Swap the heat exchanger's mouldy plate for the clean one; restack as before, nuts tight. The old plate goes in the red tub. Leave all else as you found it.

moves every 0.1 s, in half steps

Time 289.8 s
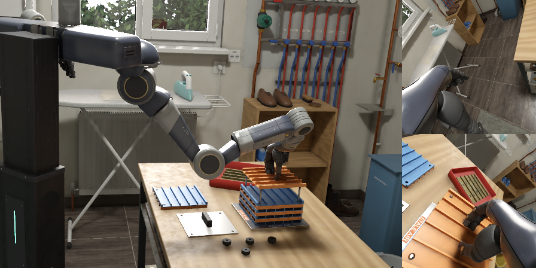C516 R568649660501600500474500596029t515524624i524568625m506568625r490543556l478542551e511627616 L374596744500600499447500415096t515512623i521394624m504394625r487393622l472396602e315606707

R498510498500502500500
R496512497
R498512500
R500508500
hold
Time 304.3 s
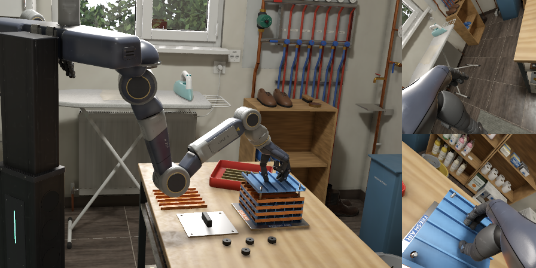C516 R567652659499600501596500527029t515526624i524570625m506570625r490543556l478542551e486642617 L373596744500600499447500415096t515512623i521394624m504394625r487393622l472396602e315606708

R499502496
R501502496
R503502496
R500500498
hold
hold
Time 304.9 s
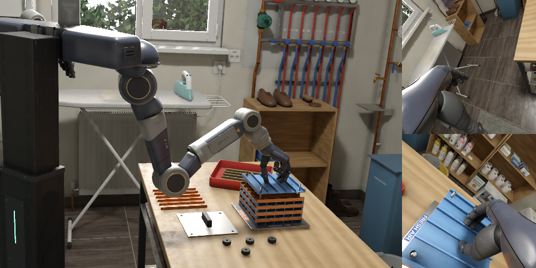C516 R567653659499600501596500527029t516526624i523570625m506570625r490543556l478542551e486643617 L373596744500600499447500415096t515512623i521394624m504394625r487393622l472396602e315606708

R498504500
R498510500
R498516498500498500500e496502491
R498520498
R498516498
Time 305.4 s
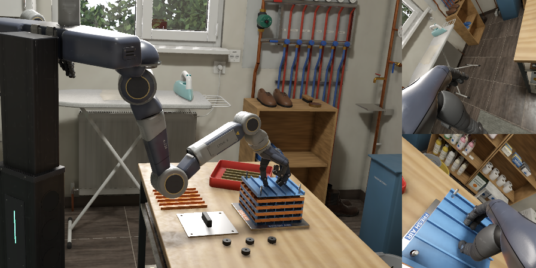C516 R567657659499600501596500528029t516526624i523570625m506570625r490543556l478542551e484643616 L374596744500600499447500415096t515512623i521394624m504394625r487393622l472396602e315606708

R498508498t500513497i500494499m500493498
R500502498t500504499i500498499m500498499
R500500498t500499500i500501500m500501500
Rt500498500i500502500m500502500
Rt500497500i500504500m500503500
Rt500497500m500503500
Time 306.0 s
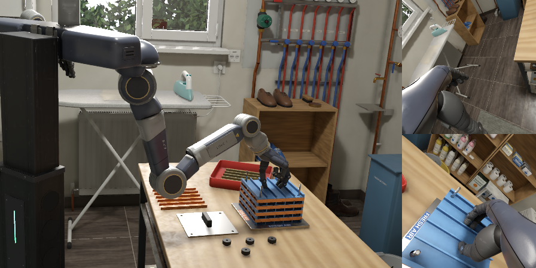C516 R567658659499600501596500528034t516524625i524573625m506572625r490543556l478542551e484643616 L373596744500600499447500415096t515512623i521394624m504394625r487393622l472396602e315606708

Ri500501500m500502500
Rt500498500i500498500m499500500
Rm500499500
hold
hold
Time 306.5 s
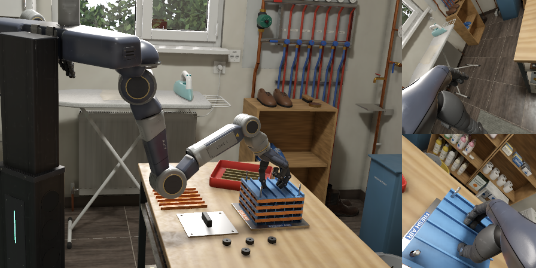C516 R567658659499600501596500528036t515522624i524572625m506573625r490543556l478542551e484643616 L373596744500600499447500415096t515512623i521394624m504394625r487393622l472396602e315606708

R498486498t500495500i500502500m500502500r500498503l500499501
R496472499t500494500r500497504l500498505
R489454502500494500500t500497500i500502500r500498507l500499504
R474446507500484500500l500499503
R444454515500466500500t500501500i500501500r500500504l500500502
